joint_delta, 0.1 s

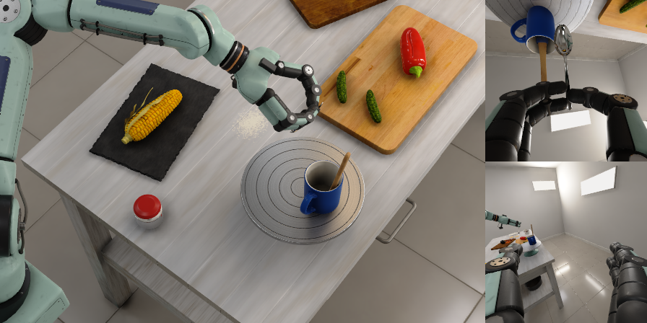R joints 4 -1 -4 145 76 66 -67, 467 -70 1231, 49 86 -12, 84 -51 -20, 152, tips 0 -92 177, 15 90 178, -15 90 178. L joints -45 -50 -68 103 129 -39 92, 410 784 1187, 79 28 -54, -30 95 5, 0, tips 0 13 158, 15 -7 160, -15 -8 159. Torso joints 542. Camera 917 -7 2462, -36 41 -84, 78 62 -3

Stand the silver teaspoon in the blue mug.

L512517469557391659548500t500499499i500501499m500501499
